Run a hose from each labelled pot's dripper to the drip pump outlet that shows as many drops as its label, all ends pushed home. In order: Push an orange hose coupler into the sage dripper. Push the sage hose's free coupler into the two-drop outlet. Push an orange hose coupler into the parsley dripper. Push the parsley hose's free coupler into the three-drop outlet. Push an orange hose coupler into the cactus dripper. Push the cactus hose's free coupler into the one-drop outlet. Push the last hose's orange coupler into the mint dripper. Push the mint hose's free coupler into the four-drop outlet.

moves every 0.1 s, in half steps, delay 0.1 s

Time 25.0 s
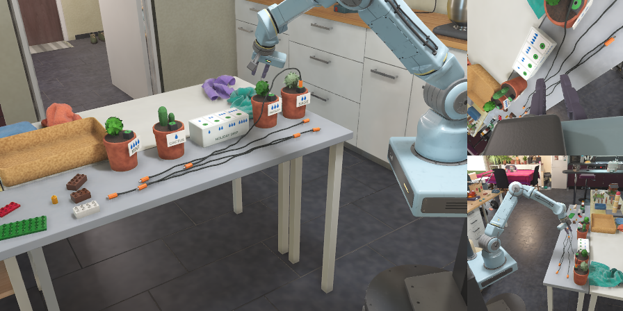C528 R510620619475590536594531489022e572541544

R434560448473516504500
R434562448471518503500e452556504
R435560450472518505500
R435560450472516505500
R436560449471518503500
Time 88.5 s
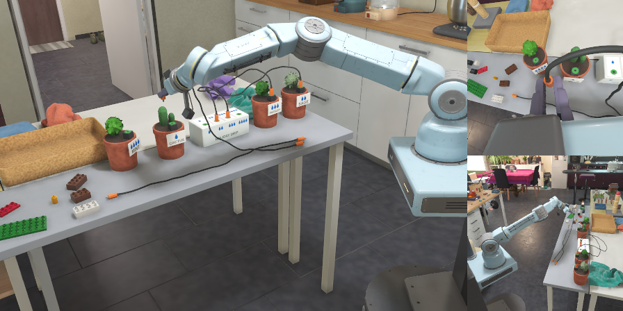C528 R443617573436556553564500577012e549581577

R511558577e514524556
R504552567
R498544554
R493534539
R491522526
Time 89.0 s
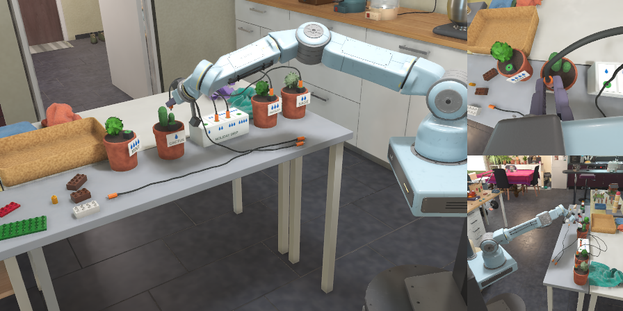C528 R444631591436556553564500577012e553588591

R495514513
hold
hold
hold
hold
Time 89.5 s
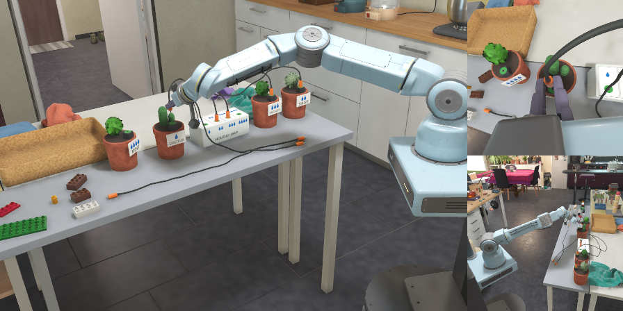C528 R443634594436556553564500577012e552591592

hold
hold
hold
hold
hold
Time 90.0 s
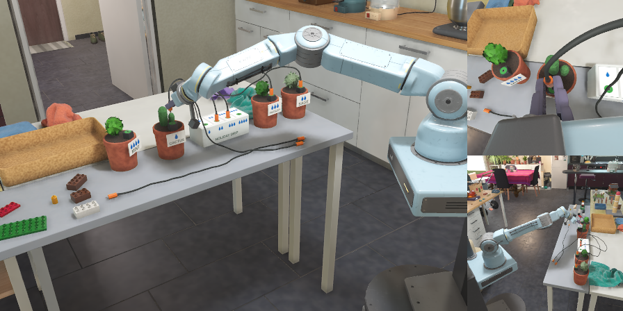C528 R443634593436556553564500577012e552590592

hold
hold
R500518500
R502536499
R502542499
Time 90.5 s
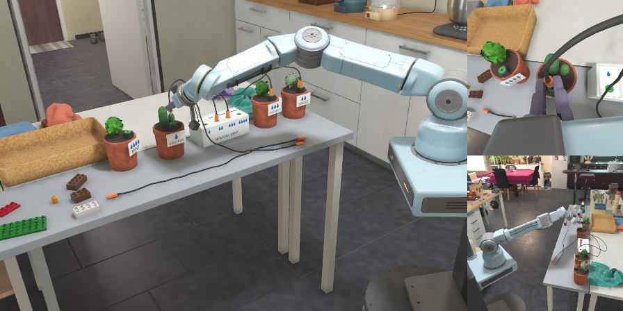C528 R443636593436556553564500577012e552591592

R503536501
R503528501e500520507
R500520500
R500518500
R499524498
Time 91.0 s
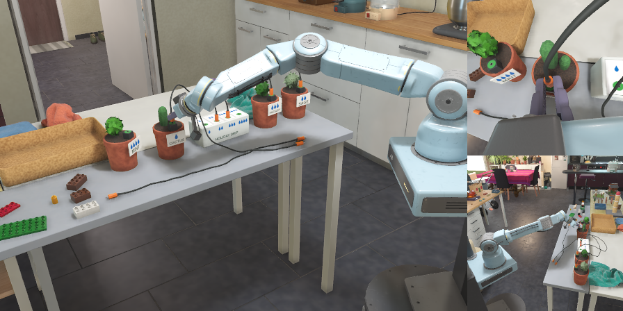C528 R444643593436555553564500577012e551596593

R500532500
R500536500
R500542500
R498548501
R500540500
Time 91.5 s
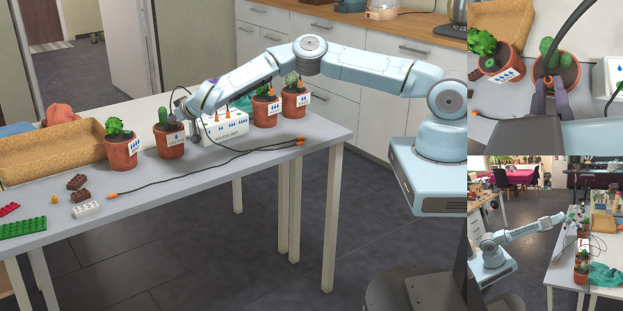C528 R444645593435553554564500577012e551597592

hold
hold
R500530500498500497500
R500520500499500498500
R500510500499500498500
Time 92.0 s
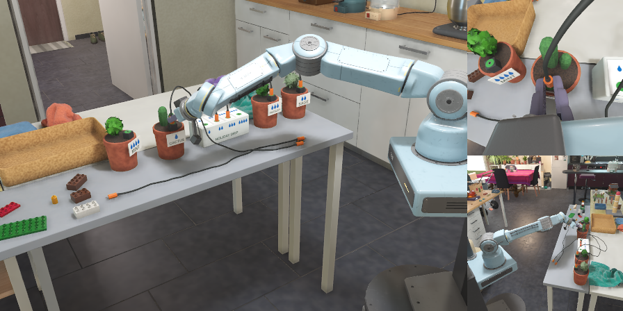C528 R444645593434551555564500577012e551597592

R500504500
R500502500
R500502500499500498510
hold
hold
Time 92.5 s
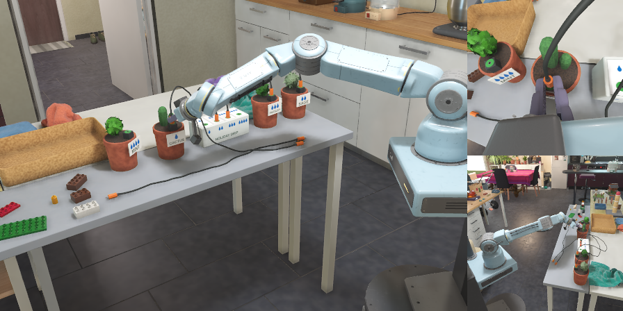C528 R443645593434552555564500577014e551596592

R501500502
R503498501
R504494495
R509488489499500498500
R523484477497500495500
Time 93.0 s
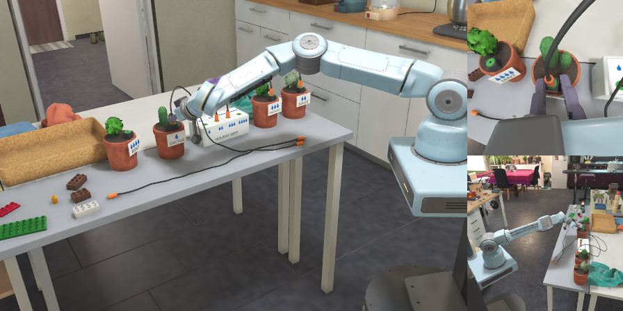C528 R444645593435553555564500577022e551596592

R540484466492500491485e512472514
R550484456486500483500
R557486452480500477500
R559486448478500474500
R564486445476500472500e516462506
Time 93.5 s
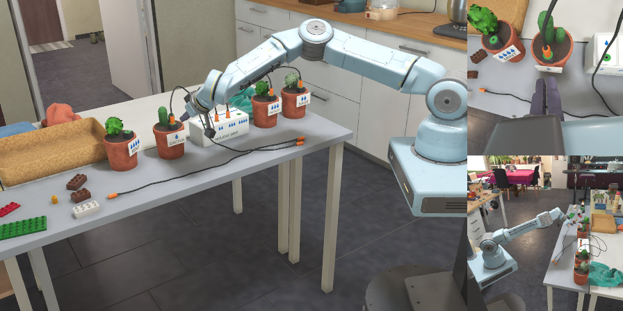C528 R457640582443567547564500577004e555586595

R569484438479500473500e518462505
R572482442483498475500e519460504
R569480456488490475500
R564482476491482472500
R558494500494478470500
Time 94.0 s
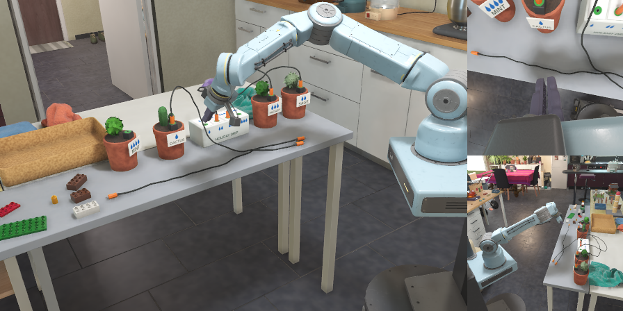C528 R475635568460585533560497580004e561575597

R559504513496474469500e529496539
R564512527494474470500e533504548
R565516536495476472500e533508548
R567520539495476472500
R569522540495476472500
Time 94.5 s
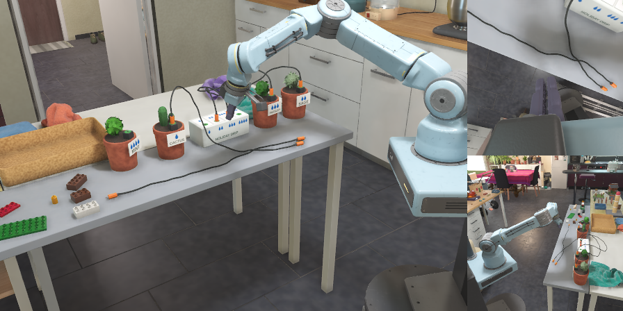C528 R493637574479595522537487592004e569574607

R572524543495476472500
R574526544495476472500e539514546
R575526546495478472500e538518545
R577528547495478472500e538516542
R577526547495476472500e537512537
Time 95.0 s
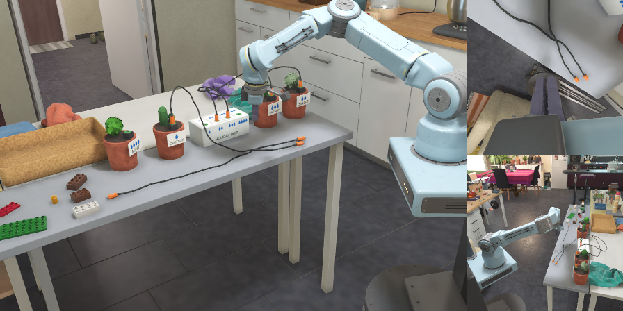C528 R513644586500599515512485598004e580577620

R575526546495476472500e537512533
R574526544495476472500e535512530
R570524542495476472500e530512526
R566522540497476471500e523512520
R562522538497476471518
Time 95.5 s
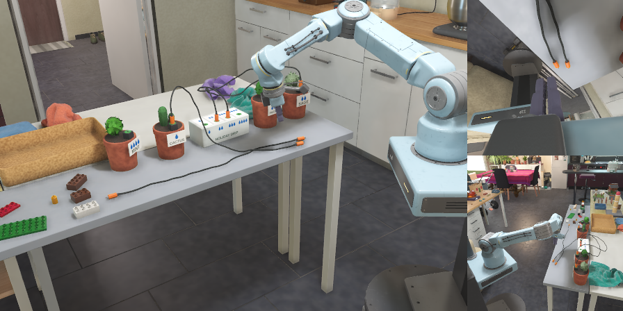C528 R533651599523596513485490598004e590580629

R554524533495478472500
R545530527496480476500
R532538519498482479500
R522542514499486484500
R509540506
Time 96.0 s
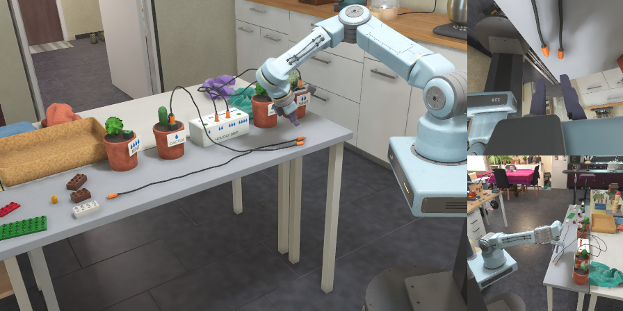C528 R546659606542589517465499594022e593585633

R505534504e496534508
R501518502500500500500
R500506500
hold
hold
R503516498500498500500
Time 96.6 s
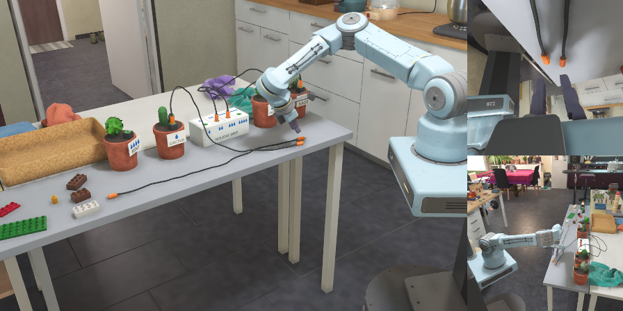C528 R547665607543588517463500593022e592591634

R505532494500496500500
R507540496
R506540498500498500500
R507536500500498500500
R506530501e503532508
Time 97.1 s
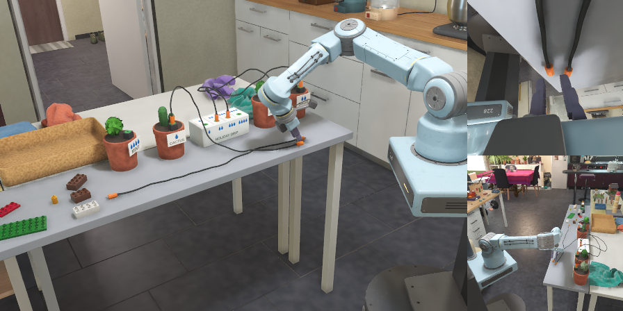C528 R548673606543588518461500592022e591596635

R506522501e504522507
R504514502e502512503
hold
hold
R500502500500500500490
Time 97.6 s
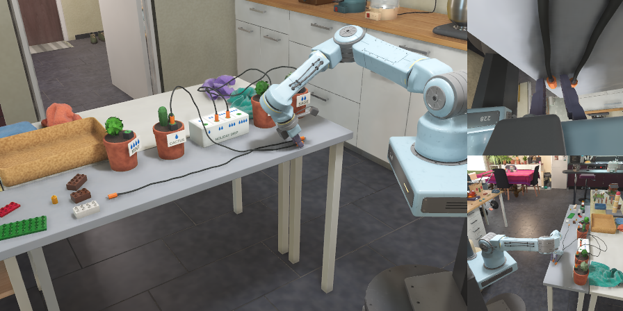C528 R549678606543588518461500592022e591601636

R500502500500500500490
R500502500500500500479
hold
hold
hold
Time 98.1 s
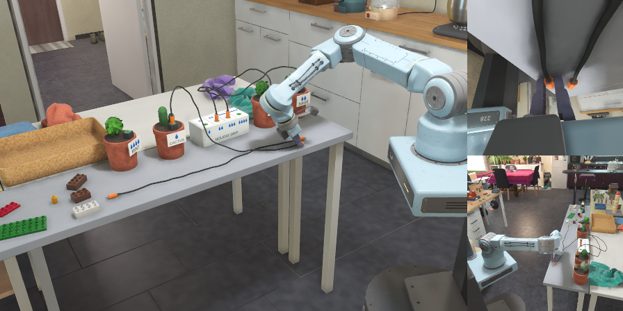C528 R549678606543588518461500592013e591601636

hold
hold
R498480501
R497458502
R487436506501500504500
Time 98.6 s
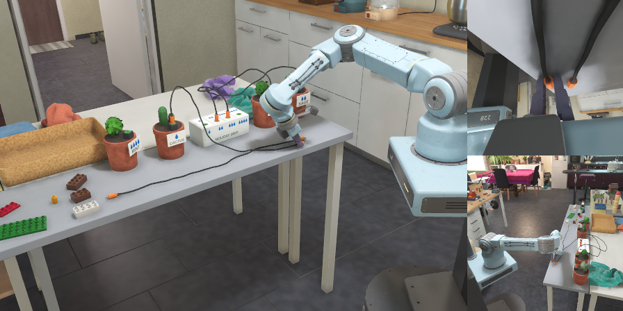C528 R549677606543588518461500592012e592600636

R476422511500502507500e514448495
R463412520500502514500
R450412526501502519500
R441414530500504522500
R438420533501506523500e504472492
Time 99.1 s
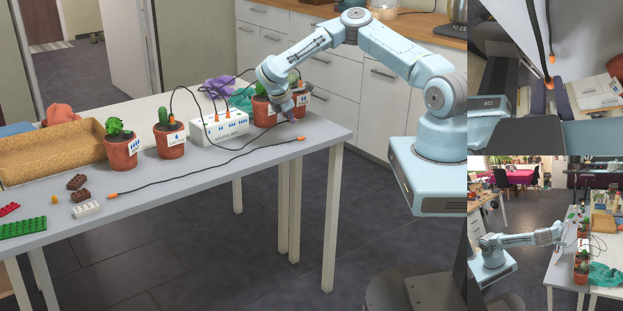C528 R541656611534592518462496592012e595585634

R434424535503506522500e500482493
R431424537503506522500
R428426537502506525500
R429428538502508525500
R431428537504508524500
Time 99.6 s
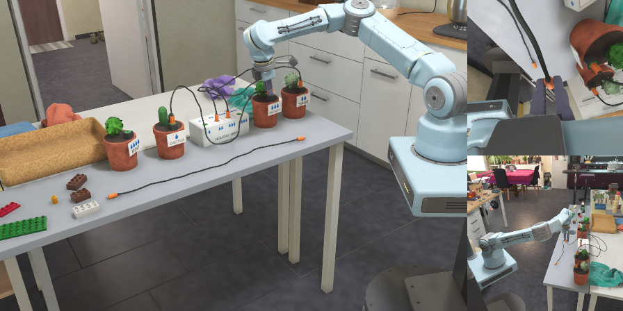C528 R522634620514597518469487594012e594579631

R430426536505510525500e479492483
R431424537504514527500e478494481
R433426536504514527500e473492477
R435426532505516528500e470490474
R434428530505520528500e467490469
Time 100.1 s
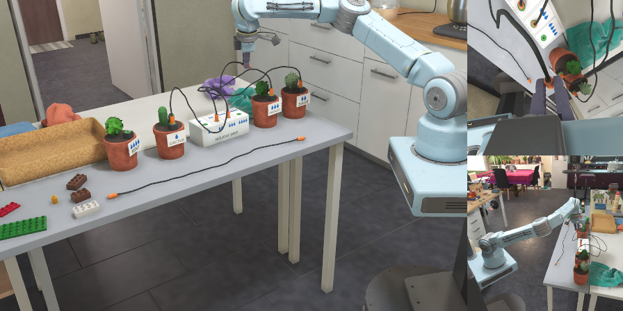C528 R503613630494598521484479596012e588576626

R437434528504522527500
R440438526501526526500
R444448521501528526500
R448460516500528524500
R452474511499530523500
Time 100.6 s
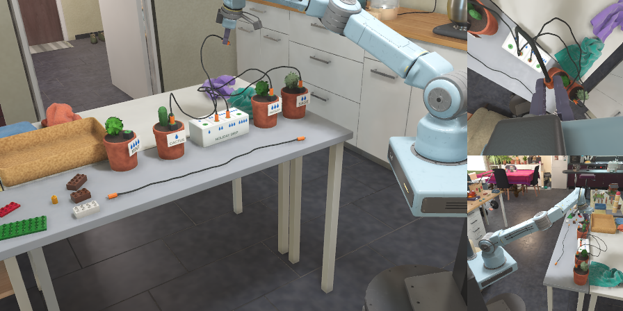C528 R487596638475593526511476596012e577573616

R457488505496532519500
R461504500495534518500
R467518494494534516500
R472532487491534516500
R476542482488532515500
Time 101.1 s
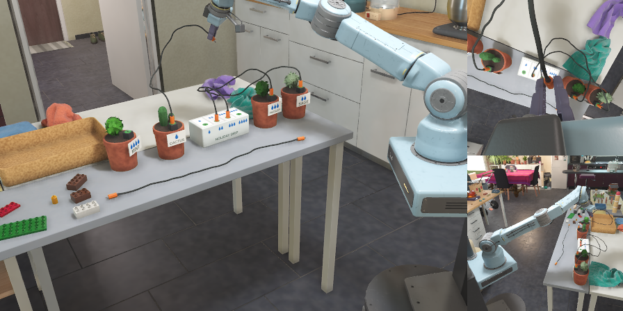C528 R476594638467589531544485589012e568574607

R480554477487532513500
R483560475489530512500
R485564474498520516500e513520530
R486564473508510519500
R488566472516504523500
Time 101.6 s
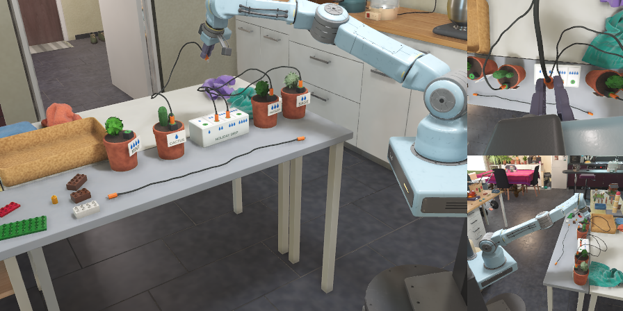C528 R470609632464587534568499574012e569579611

R490570468522500526500
R492578464525498526500e517516525
R494578463524500525500e503526515
R494576466523500523500e493532507
R494568470523500523500e488538503
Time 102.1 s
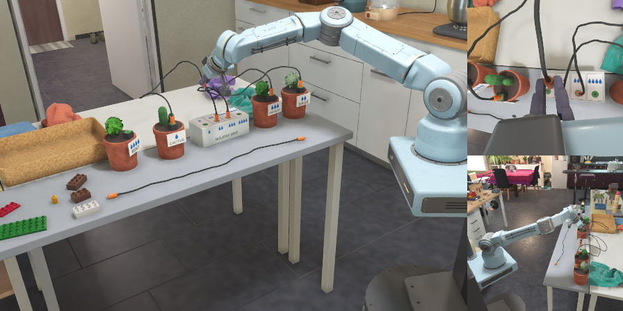C528 R468629624447568550569500572012e574583618

R498562475519500521500
R498550482515500519500
R500540490511500512500
R499532496507500507500
R499518498
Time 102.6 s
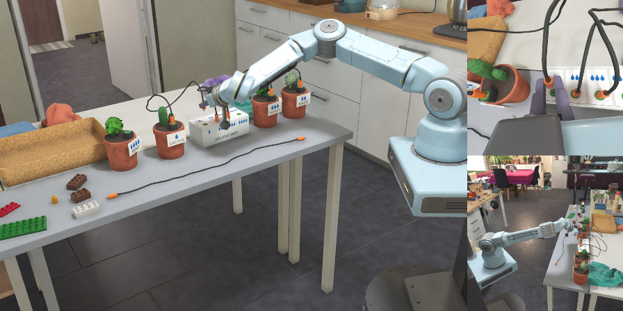C528 R467644618436548560569501573012e570593618

hold
hold
hold
hold
hold
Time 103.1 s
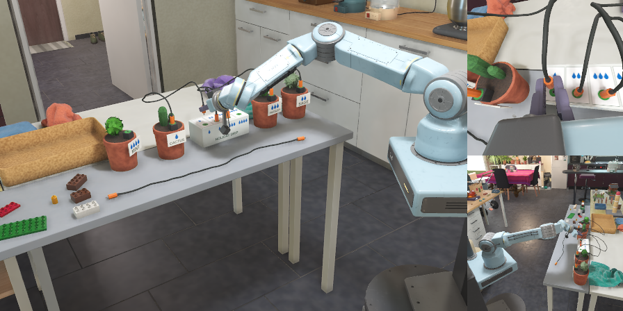C528 R467647618436547561569501573012e570594618

hold
hold
hold
R502518499
R502534499501500502500e499528506
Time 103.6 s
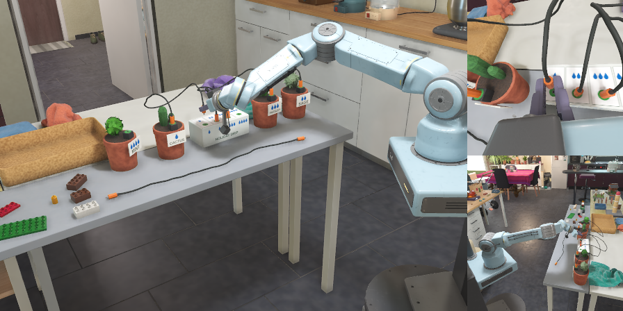C528 R467647618436547561569501573012e570594618

R502540499
R503534501
R502526499
R500520500
R500518500
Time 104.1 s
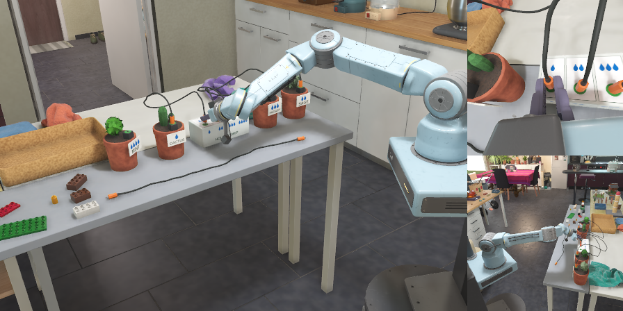C528 R467655617435546561569501573012e569600619

R500522500
R500528500
R500532500e497526502
R498538501
R498540501
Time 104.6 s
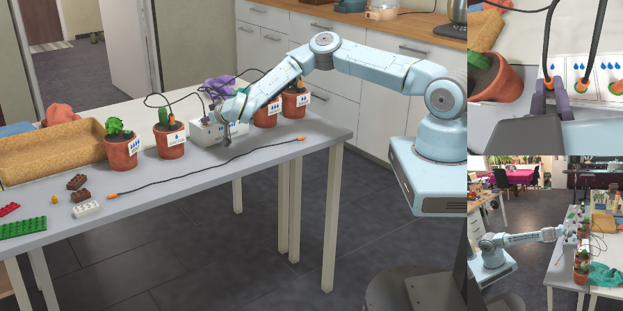C528 R467657617435544562569500573012e568602619

R500536500
hold
hold
hold
hold
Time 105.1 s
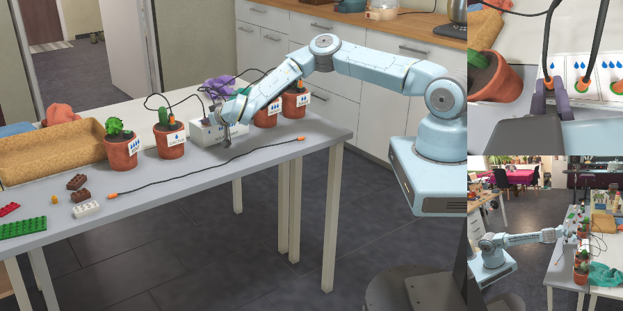C528 R467658617434543562569500573012e568603619

hold
hold
hold
hold
R500536500495500496500
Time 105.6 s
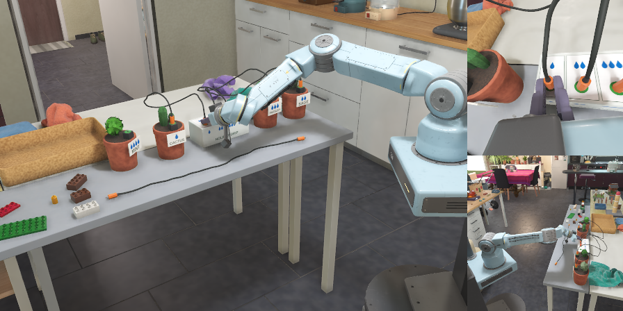C528 R467658617434543562569500573012e568603619

R500528500496500498500
R500518500499500498500
R500510500
R500504500
R500502500
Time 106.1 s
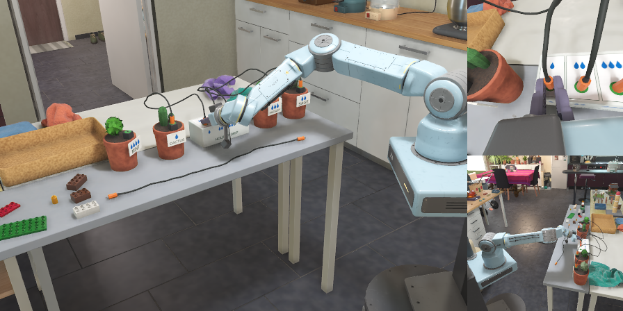C528 R467658617434542563569500573012e568603618

R500502500499500498510
hold
hold
hold
R500498500
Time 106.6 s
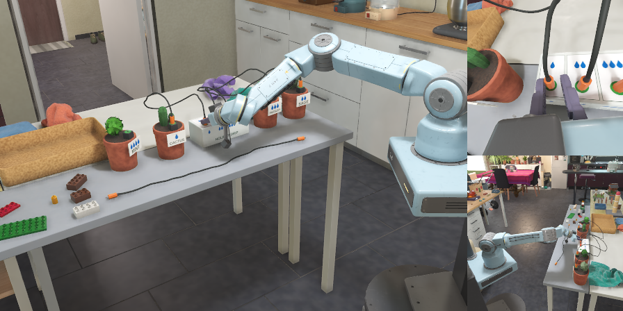C528 R467658617435543562569500573023e568602618

R504494495
R508490487
R515486480
R520482472497500502500e509486506
R515478465490500510500e511494509
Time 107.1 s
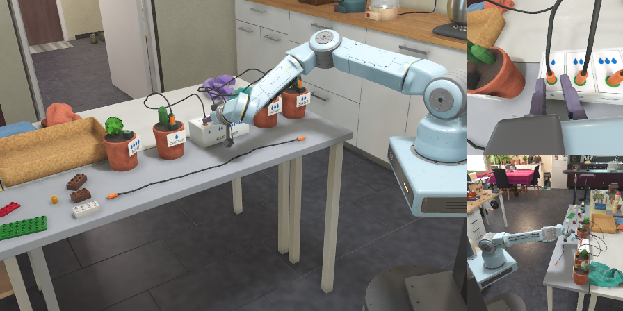C528 R470655614435543562569500573023e568600618

R506480462481498515500e508500509
R492480460476496519500e504506507
R480482463474496522500
R469482465472498524500
R464482464470498523500
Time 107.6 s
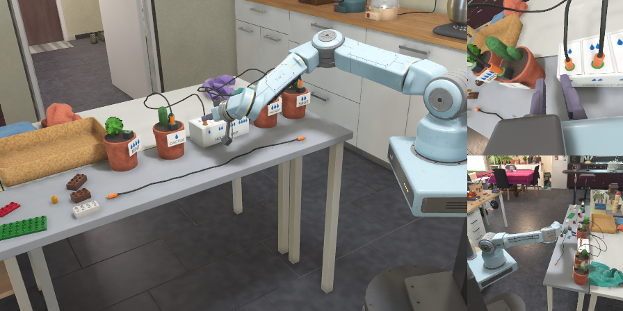C528 R468650603426543552565526571023e570600620

R458482463470496523500
R456480464472496524500e491528494
R456478464474496522500e485528488
R455476463472496524500e483526485
R455474463472496524500e482530484
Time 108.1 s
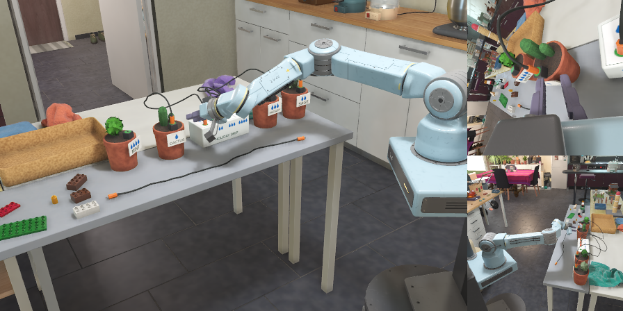C528 R456644593416538538554557562023e567606618

R454474464471496522500e483528482
R455476465471496522500e481528479
R456474464472496524537e480530477
R458474463474498522500
R458474466472498524500
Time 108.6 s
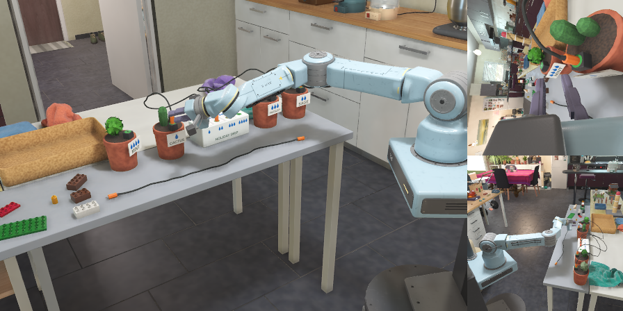C528 R444636583408528526537582544028e562614612

R458478466472496524500
R463478470472496524500
R466480472471496522500
R466484475471496522500
R464486479474498522500
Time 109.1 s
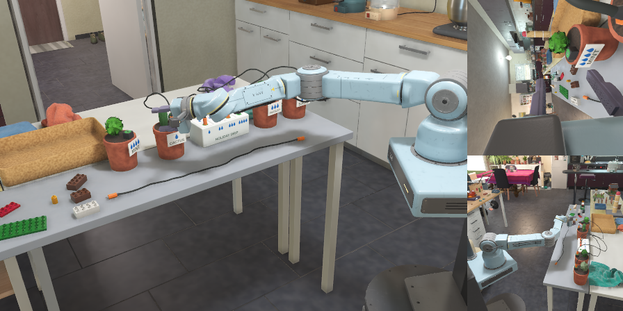C528 R433630575403513518517597520060e556622604

R464490483476498521500e482542459
R468494488480498516500
R469498494485498513500
R470500499491498508500
R472504502
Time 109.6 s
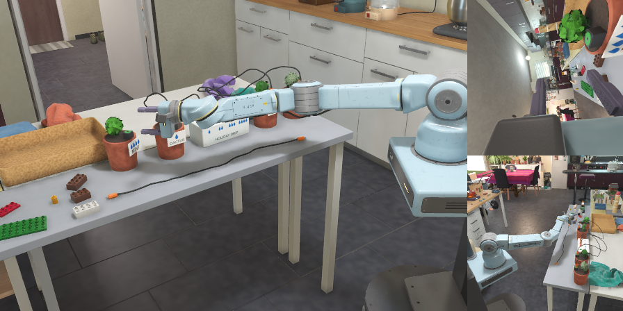C528 R424628571401501515501600501060e551630593

R484502501
hold
hold
R500500500
R500508500e500510500
R500522500e500524500
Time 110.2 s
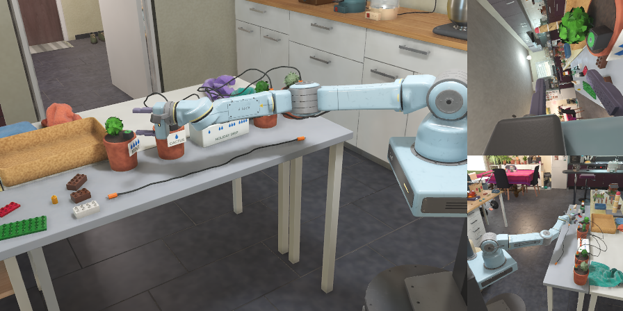C528 R421629571401500515500600500060e549630589

R500538500e500538500
R500548500e500546500
R500556500e501552497
R500548500e501544497
R500530500e500532500
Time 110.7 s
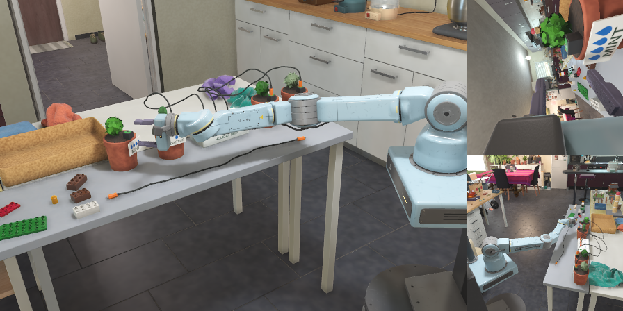C528 R421640571401500515500600500060e549641589

R500530500e500532500
R500536500e500534500
R500532500e500532500
R500528500e500530500
R500530500e498530501
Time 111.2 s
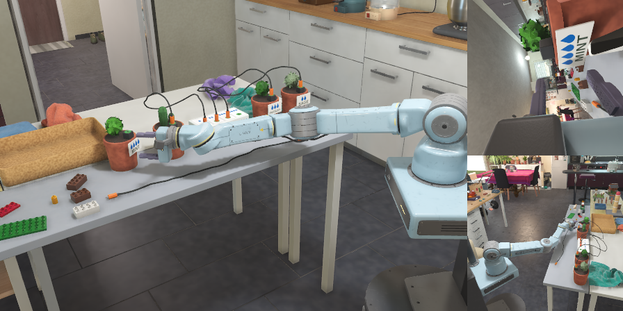C528 R421649571401500515500600500060e549650589

R500522500e499526503
hold
hold
hold
hold
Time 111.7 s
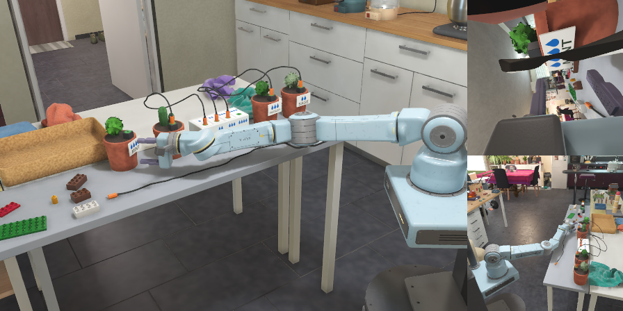C528 R421653571401500515500600500060e549655589

hold
R488502501500500500497
R477502501
R470502501
R469502504
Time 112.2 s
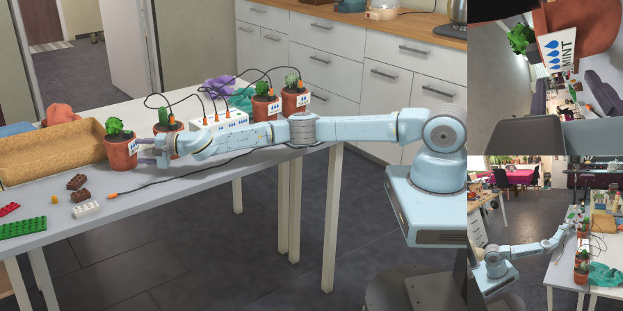C528 R418654572401500515500600500057e548654586

R472502502
R479502502500500500492
R488504501
R497506499
hold
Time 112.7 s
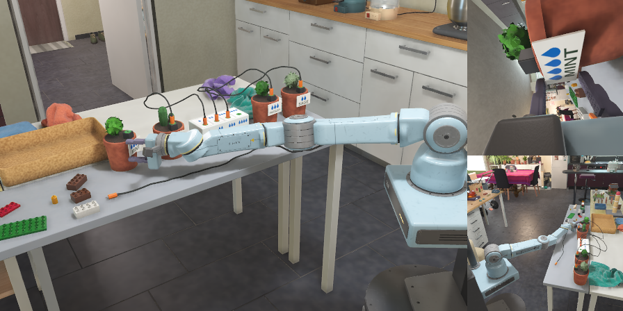C528 R412654572401500514500600500049e543651574

hold
R500502500500500500491
hold
hold
R500502500500500500495
